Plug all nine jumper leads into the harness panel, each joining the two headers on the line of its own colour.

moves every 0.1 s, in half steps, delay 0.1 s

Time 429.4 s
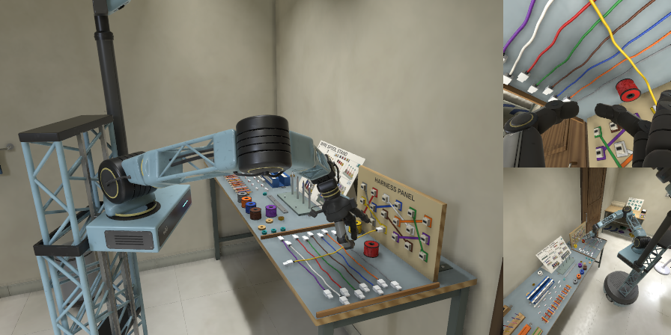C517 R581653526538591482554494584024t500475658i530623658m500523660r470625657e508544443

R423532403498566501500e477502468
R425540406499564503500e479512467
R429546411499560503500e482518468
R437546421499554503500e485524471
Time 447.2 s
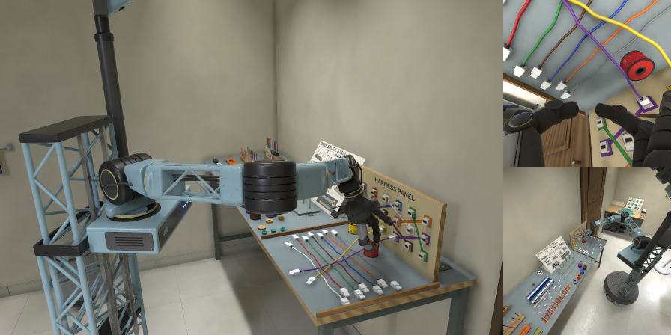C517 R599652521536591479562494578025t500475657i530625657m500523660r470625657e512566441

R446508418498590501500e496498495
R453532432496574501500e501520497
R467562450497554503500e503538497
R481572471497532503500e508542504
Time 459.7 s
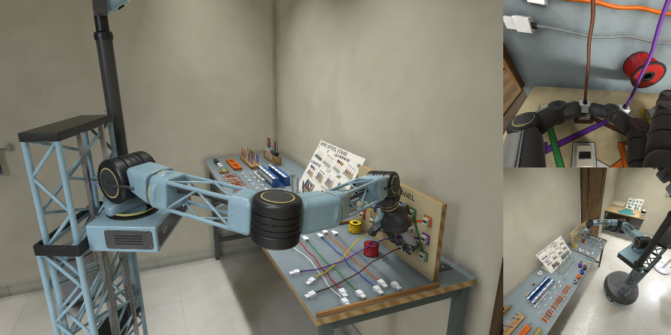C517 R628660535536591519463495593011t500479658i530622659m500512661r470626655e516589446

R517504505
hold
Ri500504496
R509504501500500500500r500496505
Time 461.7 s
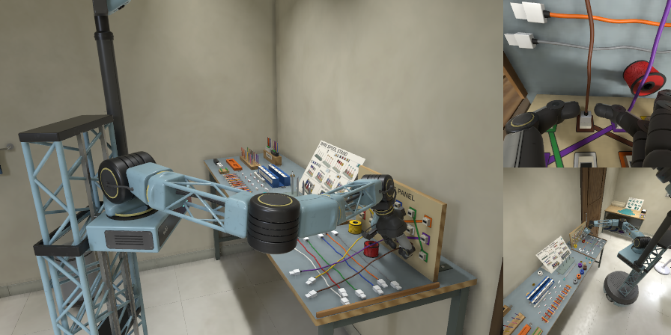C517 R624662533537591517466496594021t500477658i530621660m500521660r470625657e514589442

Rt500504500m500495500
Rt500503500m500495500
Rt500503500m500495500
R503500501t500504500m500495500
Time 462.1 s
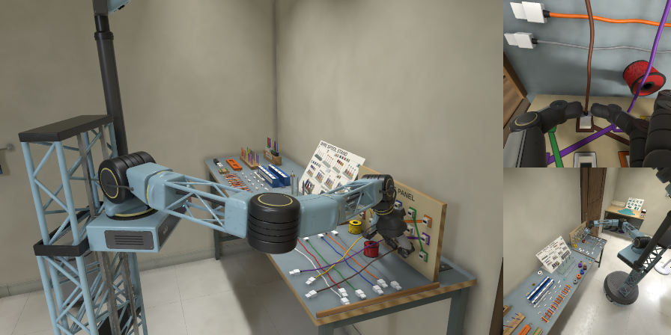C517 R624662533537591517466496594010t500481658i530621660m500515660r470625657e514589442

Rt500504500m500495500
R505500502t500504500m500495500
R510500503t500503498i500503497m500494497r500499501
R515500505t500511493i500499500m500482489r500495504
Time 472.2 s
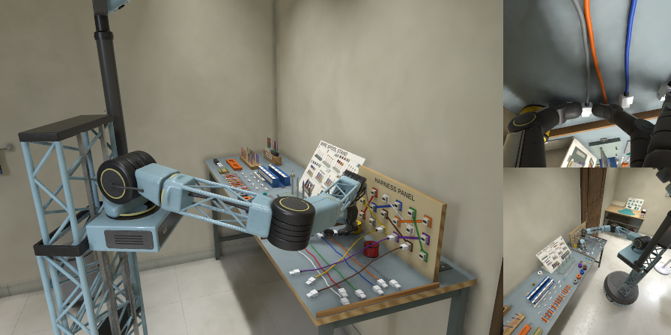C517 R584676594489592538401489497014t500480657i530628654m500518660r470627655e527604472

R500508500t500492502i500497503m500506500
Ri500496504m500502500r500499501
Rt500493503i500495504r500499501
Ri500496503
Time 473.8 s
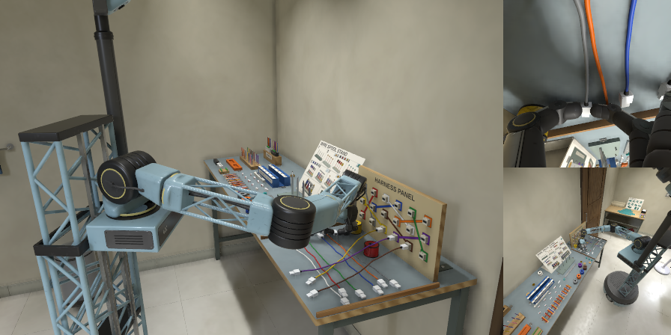C517 R583676594488592537401488497011t500480657i530626656m500515658r470619661e527604473

R502464499t500525484i500493506m500463472r500492506e498488488
R501458497t500523485i500492506m500465473r500492506
R500460500t500520487i500492506m500468477r500492505
R501468502t500518488i500492506m500473481r500492505
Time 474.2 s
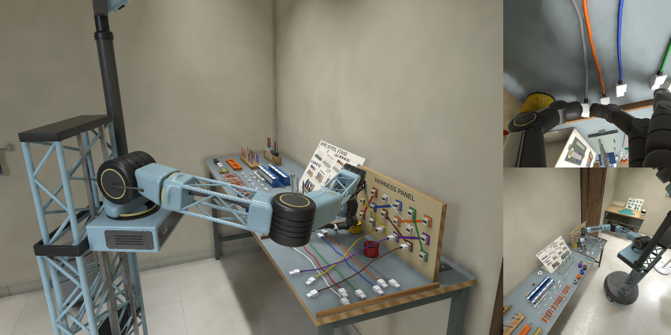C517 R584669594489592538401489497010t500480658i530615665m500514660r470611668e527601472

R500482500t500515490i500492505m500478486r500492505
Rt500512492i500492505m500483490r500492505
Ri500495503
Ri500495503r500498501
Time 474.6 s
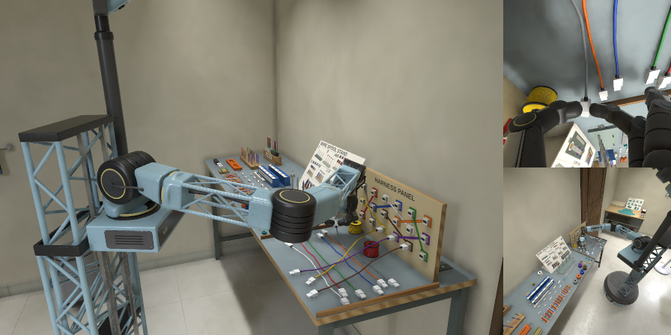C517 R584666595489592538401490497010t500480659i530605672m500513660r470600675e527598471

Ri500508494r500510493
Ri500519486r500519487
Ri500520485r500521485
Ri500515488r500518486
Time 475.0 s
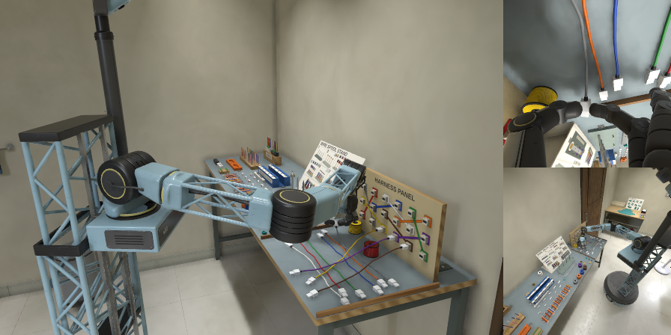C517 R584666595489592538401490497010t500480659i530619662m500513660r470615664e527599471

hold
hold
hold
hold
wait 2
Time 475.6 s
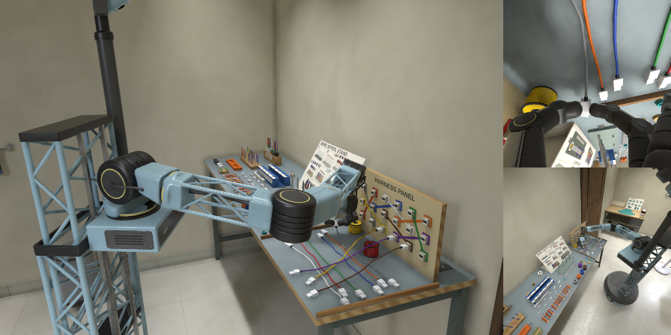C517 R584666595489592538401490497010t500480659i530626656m500513660r470626656e527599471

R500514500504500499500
R500530500505500496500
R500536500e493528494
R500530500502500499500e496526500
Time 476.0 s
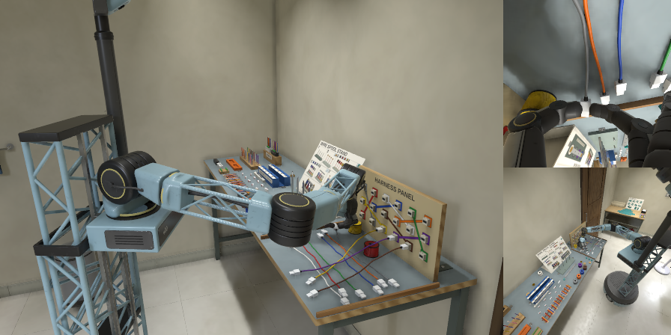C517 R584671595491591540400491497010t500480659i530626656m500513660r470626656e526602470

R500524500
R500516500
hold
hold
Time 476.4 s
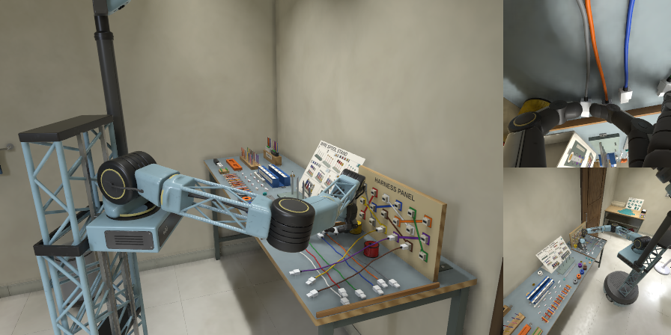C517 R584674595491591540400491497010t500480658i530626656m500514660r470626656e526604470

R500504500t500509495m500487493
R500506500t500503498m500495498
Rt500499500m500499500
R500506500m500501500
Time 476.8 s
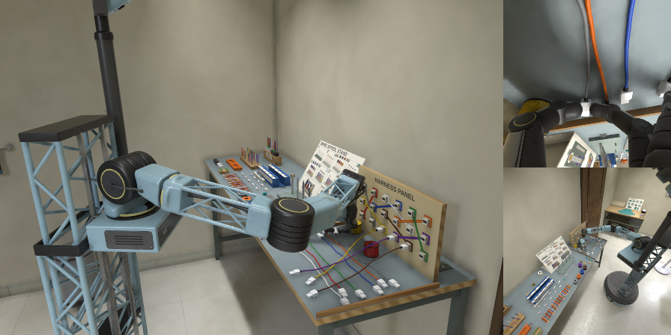C517 R584675595491591540400491497011t500480658i530626656m500514660r470626656e526605470

R499506503t500498500
R500508506m500502499
R500512506t500496501m500504500
R500516504t500493500i500498502m500509500
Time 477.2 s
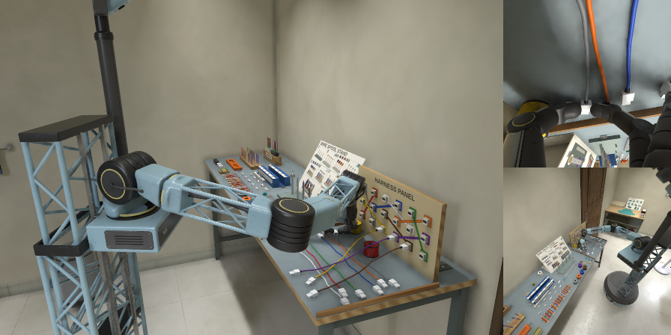C517 R584676595490591540401490497015t500478658i530628654m500516660r470626656e526605471

Rt500493500i500496504m500509500r500499501
Rm500508500
Rt500494502i500496504m500503501
Rm500499500
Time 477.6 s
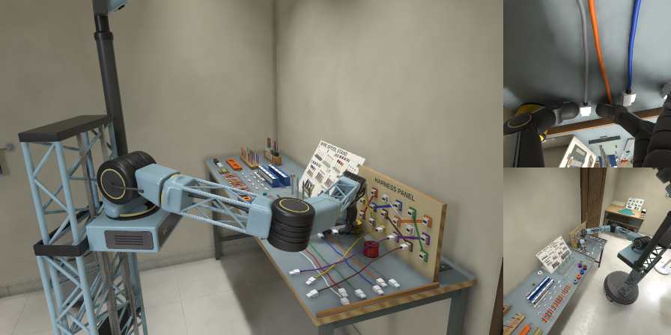C517 R584676596489591540401489497027t500474656i530629653m500525660r470625657e527605472

Ri500496504
Rt500496503i500495504m500498500
Ri500495505
Rt500499502i500494506
R503512501t500504502i500495504m500496500
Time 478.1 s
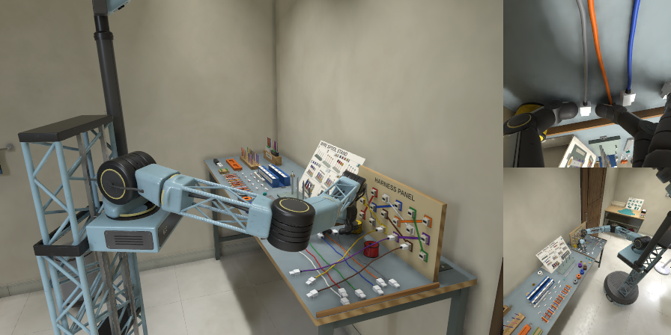C517 R584676596489591540401490497026t500473656i530629653m500523660r470625657e527605472

Ri500496504m500495500
Rt500503501m500495500
Rt500503501m500495500
Rm500495500
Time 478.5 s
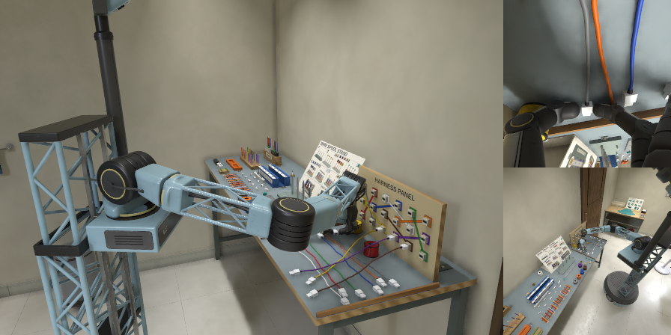C517 R584676596490591540401490497018t500477657i530630652m500518660r470625657e527605472

Rt500503501m500495500
Rt500502499i500494506m500493496r500499501
Rt500512494i500491508m500479486r500494505
R498508501t500521488i500490509m500467474r500493506
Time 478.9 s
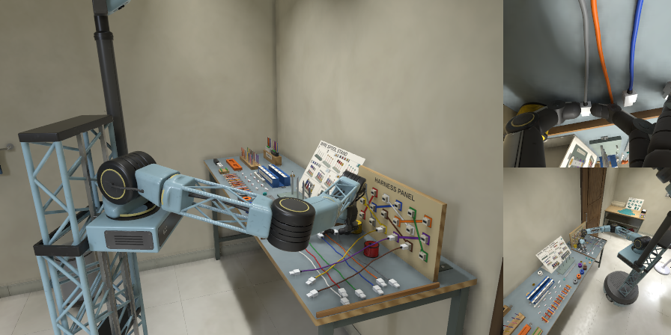C517 R584677596489591540401490497012t500478656i530630652m500514659r470623658e527605472

R498504501t500523486i500491508m500465472r500492506
R500492500t500525485i500493507m500464472r500492506e497502492
R501478502r500492506e497498491
R500464500i500493506m500463471r500492505
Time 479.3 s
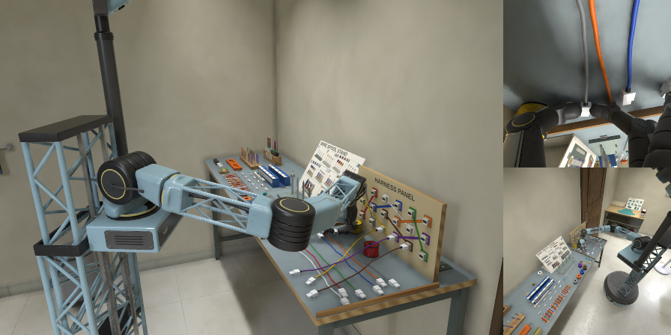C517 R584675596489591540401490497011t500480657i530626656m500514659r470614665e527605472

R500456500t500523485i500492507m500464472r500492505
R500458500t500520487i500492506m500468476r500492505
R500468500t500517489i500492506m500472480r500492505
R500482500t500514492i500492506m500476485r500492505
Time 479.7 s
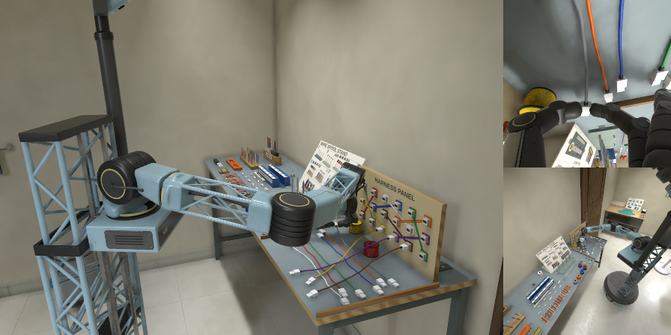C517 R584666596491591540400491497011t500480657i530614665m500514660r470604672e527600471

Rt500511494i500492505m500481488r500491504
Ri500492505r500493504
Ri500492505r500495502
Ri500509493r500509495
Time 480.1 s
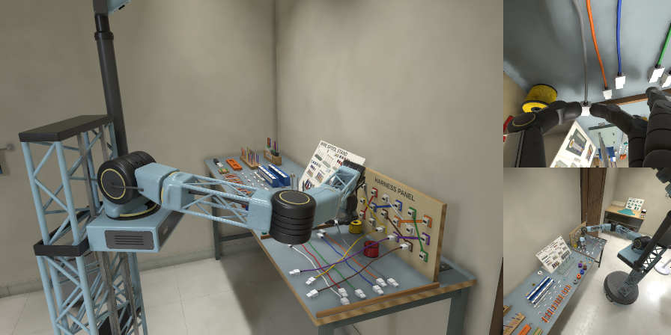C517 R584666596491591540400491497011t500480657i530605671m500514660r470595677e527599471

Ri500521484r500524486
Rr500524485
Rr500521484
hold
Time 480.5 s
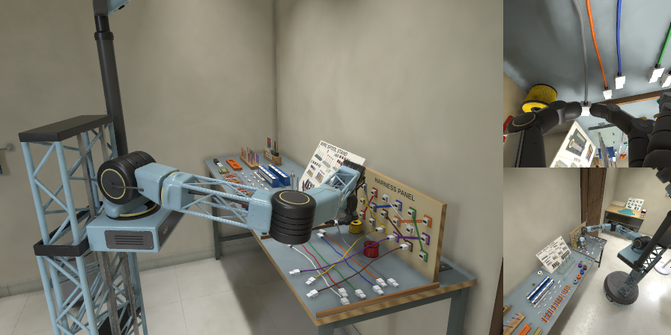C517 R584666596491591541400491497011t500480657i530624657m500514660r470617664e527599471

hold
hold
hold
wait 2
R495492515502500499500e503502508
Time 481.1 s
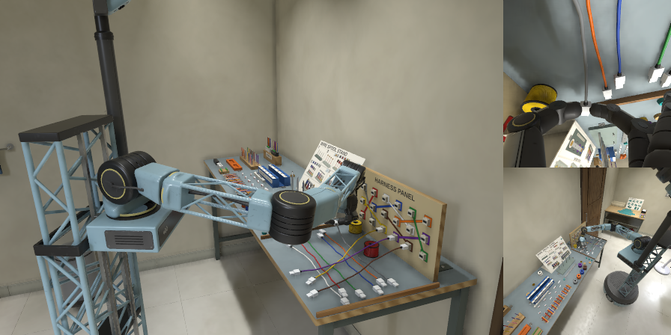C517 R584666596491591541400491497011t500480657i530626656m500514660r470623658e527599471

R489484534e506498517
R480472561503500497500e511492530
R473460583505502496500e516484543
R468448597505502496500e518478553
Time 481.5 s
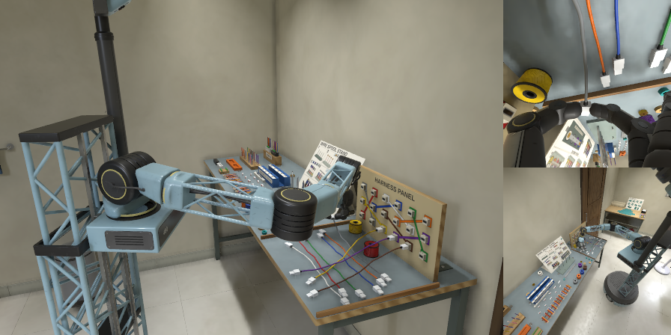C517 R580660608492590543400493497011t500480657i530626656m500514660r470623658e529598477

R467438602505500496500e517474558
R468428597e517464564
R471418588504500499500e517456562
R477402570e513446553
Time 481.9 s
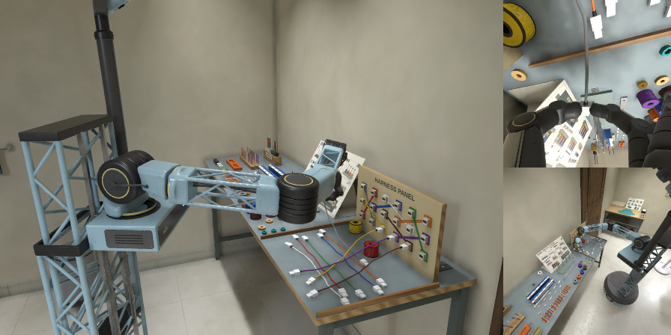C517 R574648626494589545400494497011t500480657i530626656m500514660r470623658e532593487

R484390549502502499500e510438539
R494378524e504432522
R498378501500504500500e500436504
R507378478500506500500e495436487
